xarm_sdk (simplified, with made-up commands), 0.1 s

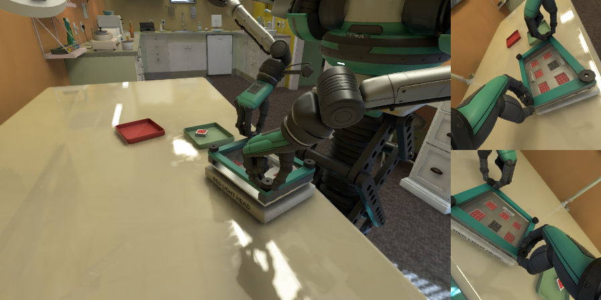R 352 -102 95, -1 -1 -100, 100 6 -1, 16, tips 18 31 124, 24 63 125, 6 60 124, -10 43 56, -22 42 51. L 482 94 94, 0 1 -100, -16 99 1, 15, tips 18 -33 124, 23 -65 125, 5 -60 124, -10 -43 56, -22 -42 51. Base. Camera 780 372 380, -51 -72 -47, -82 58 1
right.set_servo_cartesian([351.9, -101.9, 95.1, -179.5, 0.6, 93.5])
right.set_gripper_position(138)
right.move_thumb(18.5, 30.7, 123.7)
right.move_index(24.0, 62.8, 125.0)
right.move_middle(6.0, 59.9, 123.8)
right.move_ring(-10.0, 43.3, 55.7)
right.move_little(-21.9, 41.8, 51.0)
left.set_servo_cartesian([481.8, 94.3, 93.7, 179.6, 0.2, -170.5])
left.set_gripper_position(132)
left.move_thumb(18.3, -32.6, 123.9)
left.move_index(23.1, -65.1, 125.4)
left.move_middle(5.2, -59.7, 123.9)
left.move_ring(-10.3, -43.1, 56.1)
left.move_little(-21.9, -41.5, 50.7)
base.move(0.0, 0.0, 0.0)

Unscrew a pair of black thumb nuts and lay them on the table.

right.set_servo_cartesian([352.0, -101.6, 93.8, -179.7, -0.4, 108.0])
right.set_gripper_position(4)
right.move_thumb(16.5, 52.7, 115.7)
right.move_index(22.0, 51.8, 121.1)
right.move_middle(6.0, 53.9, 121.8)
right.move_ring(-10.1, 43.5, 55.4)
right.move_little(-21.5, 41.8, 51.0)
left.set_servo_cartesian([480.8, 92.1, 92.4, 180.0, -0.4, -155.5])
left.set_gripper_position(1)
left.move_thumb(19.3, -51.6, 116.9)
left.move_index(21.1, -50.1, 120.4)
left.move_middle(6.2, -53.7, 120.9)
left.move_ring(-10.5, -43.3, 56.0)
left.move_little(-21.5, -41.5, 50.7)
base.move(-0.2, -0.1, 0.0)
